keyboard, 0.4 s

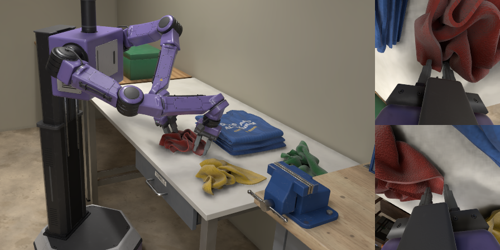R 88 725 1556, -24 97 9, 92 26 -31, 31. L -34 716 1696, 29 90 33, -58 44 -69, 30. Base. Camera 1546, 2 37 93, 100 -5 0

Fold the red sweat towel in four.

R> a4 f1 w1 x11 L> d3 f1 w2 x9
